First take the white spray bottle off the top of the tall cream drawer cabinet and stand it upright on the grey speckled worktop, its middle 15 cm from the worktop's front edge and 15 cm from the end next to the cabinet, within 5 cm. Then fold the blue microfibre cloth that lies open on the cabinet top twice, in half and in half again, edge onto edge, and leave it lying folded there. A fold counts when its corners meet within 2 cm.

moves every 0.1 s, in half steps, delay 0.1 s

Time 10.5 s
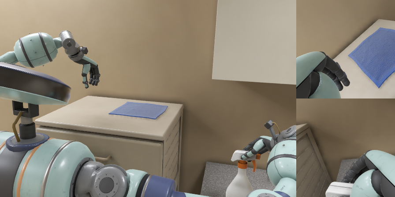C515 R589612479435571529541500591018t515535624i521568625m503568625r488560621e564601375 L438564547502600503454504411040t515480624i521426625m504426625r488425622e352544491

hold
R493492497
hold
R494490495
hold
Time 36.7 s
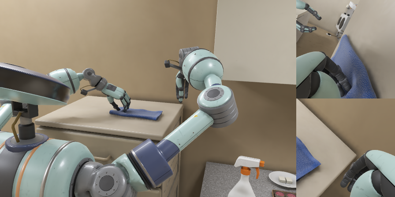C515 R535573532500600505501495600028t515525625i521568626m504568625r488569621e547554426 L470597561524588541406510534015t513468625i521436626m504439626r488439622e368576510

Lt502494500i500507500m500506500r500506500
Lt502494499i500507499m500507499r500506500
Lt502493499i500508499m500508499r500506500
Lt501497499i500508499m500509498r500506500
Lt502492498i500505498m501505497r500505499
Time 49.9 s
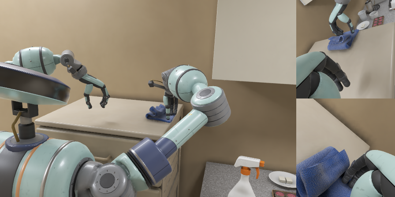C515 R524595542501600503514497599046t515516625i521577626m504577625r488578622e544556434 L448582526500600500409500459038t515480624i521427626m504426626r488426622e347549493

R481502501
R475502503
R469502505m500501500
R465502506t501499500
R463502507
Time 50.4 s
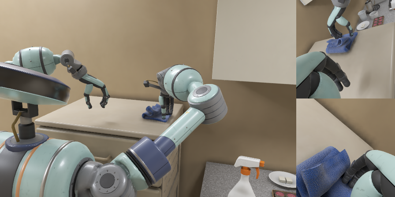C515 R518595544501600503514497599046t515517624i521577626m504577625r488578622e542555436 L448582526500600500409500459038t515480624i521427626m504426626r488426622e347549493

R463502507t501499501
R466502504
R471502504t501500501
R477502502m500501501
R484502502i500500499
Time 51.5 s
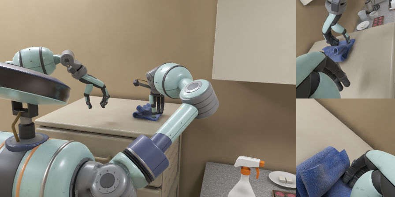C515 R509595546501600503514497599046t515516625i521577625m504577626r488578622e537552441 L448582526500600500409500459038t515480624i521427626m504426626r488426622e347549493

Lt498509501i500492500m500507497r499507498
Rm500501500 Lt498507501i500492500m501507497r500507498
Lt499506500i501492500m501507497r501507498
Lt499507500i501492500m501507497r501507498
R500504497 Lt499508500i501492500m500507497r500507497
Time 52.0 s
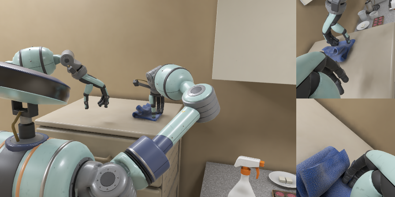C515 R509595546501600503514497599046t516517625i521577626m504577626r488578622e539555442 L448582526500600500409500459053t512494625i521415626m505437623r487437620e347549493

Rm500501500 Lt499507499i501492499m500507496r500507497
Rt500499500 Lt499509498i501492499m500506496r501506497
Lt498510497i501492498m500506496r501506497
Rm500501500 Lt499507498i501492498m500506496r501506497
Li500492498m500506496r501506496
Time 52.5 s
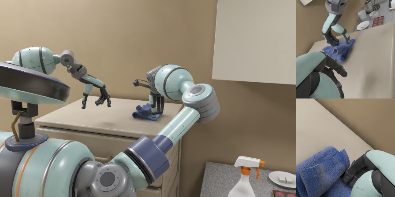C515 R509595546501600503514497599046t515516624i521577626m504577625r488578622e539555442 L448582526500600500409500459068t510507624i523401625m505448616r488448615e347549493

Li500492498m500506496r501506496
Li500492497m500506495r501506496
Ri500500499 L500498497504500502500i501493497m500505495r501506496
L502500499507502503500i501493497m500505495r501505496
L506502498513504505500i501493497m500505495r500505496
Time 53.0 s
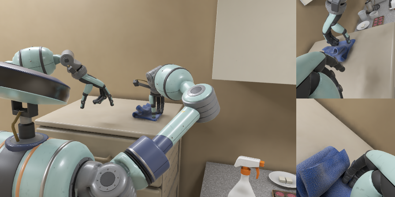C515 R509595546501600503514497599046t515516624i521577625m504577625r488578622e539555442 L448582526500600501409500459073t510511623i523389621m505457609r490457609e347549493

L509506499519504506500i501493496m500505495r500505495
L510506500526504509500t500501500i500494497m500504495r501505495
Rt499500499 L511508502530506511500i500494496m500504495r501505495
Ri500500501 L514508502533508511500i500494496m500504494r501504495
L514510502535508512500m500504495r500504495
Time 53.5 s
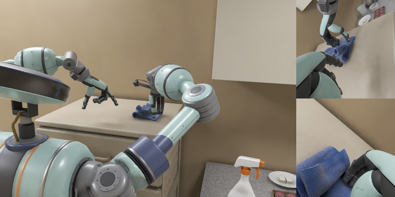C515 R509595546501600503514497599046t515516624i521577625m504577625r488578622e539555442 L449584528494598519407501463076t510512622i524378616m505465601r490466601e349546492

Rt500499500 L513510501535508512500i501494496m501504495r500504495e529488496
L513510501534508510500i501494495m501503494r501504495
Rt500500501 L513510501534506510500i501495496m500503494r501504495
L512510503534506510500i501495496m500503494r501503495
L512512503535508512500i501494495m500503494r500503494
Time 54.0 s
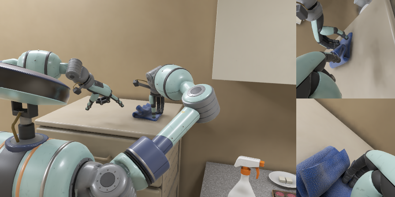C515 R509595546501600503514497599046t515516624i521577626m504578625r488578622e539556442 L453586530487586549405503470077t510512623i525369609m506470591r491472593e353541488

L512512503534508513500m500502495r500503494
L511512502533506511500i500497496r500503494
L511512502531506509500i500497496m500500497r500502495e533498506
L508510501526506509500i500496495r500501496
L506506501519504506500i500495495m500499498r500500497
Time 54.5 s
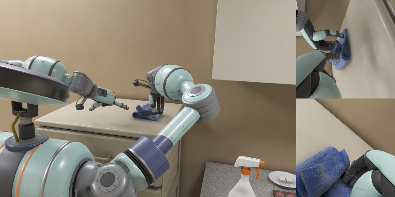C515 R509595546501600503514497599046t515517624i521577626m504578625r488578622e539556442 L455589533483566573403501477079t510512623i526362603m505473584r492477583e359537486

L503504500512502503500m500499498
Rt499499501 L504504499507502503500m500499498r500499498
L502502499i500499499m500499498r500499498
Lm500499498r500499498
Rt500499500m500500501 Lm500499498r500500498
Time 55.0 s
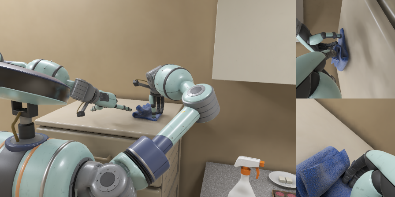C515 R509595546501600503514497599046t515517625i521577626m504578625r488578622e539556442 L457590534483558580402500479082t510512623i526357597m505472581r492476579e362537486

Lm500499498r500500498
L500498497m500499498r500499498
Rt500498499 Lm500499498r500499498
Ri500500499m500501500 Lm500499498r500499498
L502500499m500499498r500499498
Lm500499498r500499498
L500500497m500499498r500499498
Lm500499498r500499498
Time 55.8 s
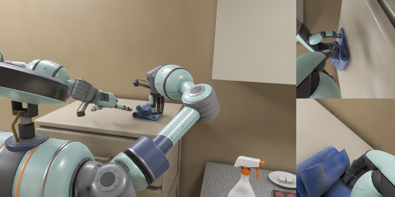C515 R509595546501600503514497599046t515516624i521577625m504577625r488578622e539556442 L457590534483558580402500479084t510512623i526357597m505469574r492474573e362537486

Ri499500501 Lm500499498r500499498
L504502502m500499498r500499498
L514510512m500499498r500499498
Rt499499501 L521516522503500500500m500499498r500499498
R500502497m500501500 L525516524m500499498r500499498
Rt500499501i501500500 L523512525m500499498r500499498
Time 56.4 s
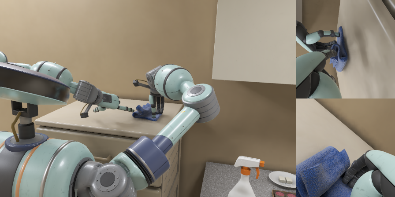C515 R509595546501600503514497599046t515516624i520577626m504577625r488578622e539556442 L460592537483557580402500479085t510512623i526357597m505467571r492472569e364538488

L520504525m500498498r500499498
L517502524e527520517
L516500523m500498499r500499498
L518498522m500498498
L519498523r500499498
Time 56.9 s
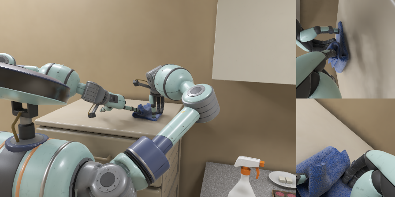C515 R509595546501600503514497599046t515516625i521577626m504577625r488578622e539556442 L465593544483557580402500479086t510512623i526357597m505464568r491470566e370541490

L521498522m500499498r499499499
Rt499499500 L521496519m500499498r499499499
Rt499499499 L523494515m500498499r500498499
L524492513m500498499
L520492508m500498499r500499498
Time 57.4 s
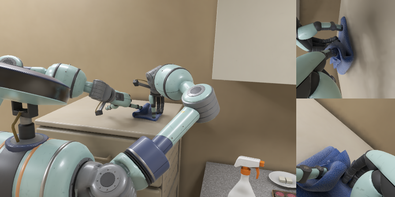C515 R509595546501600503514497599046t515516624i521577626m504577625r488578622e539556442 L471593550483557580402500479088t510512623i526357597m505461565r491468564e375543492

Rt500499500 L511496502r500499498
Rm500502500 Lm500499499r500499498
R499504496 Lr500498499
Lr500498499
R500502497i500500499m500501500
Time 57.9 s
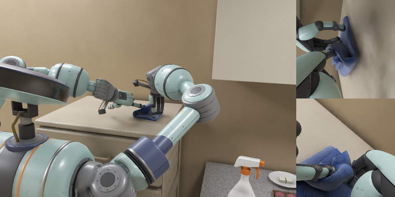C515 R509595546501600503514497599046t515516624i521577626m504578625r488578622e539556442 L473592551483557581402500479089t510512623i526357597m505460564r491465561e378544492

Lr499499499
Lr499499498
Rt500500501 Lr500499499
R499504496m500501501 Lr500498499
Ri499499501 L498500497r500498499
R500502497
hold
R500504497
R500504497501500502500 L500498497
R502504496504500512500i501500500 L500492493
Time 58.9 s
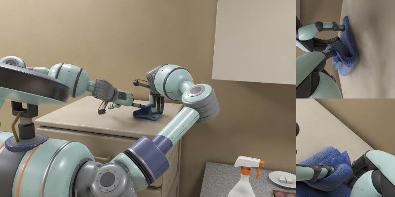C515 R509595546501600503514497599046t515516625i520577626m504577625r488578622e539556442 L472592551483557581402500479089t510512623i526357597m505460564r490462559e377544492

R504504495506500523500t501499499 L501486487499500498500
R505502494507502527500 L501484484e513502501
R507504495507500527500 L503484483
R504504495506500523500 L506488481
R502502496506500518500 L509492481
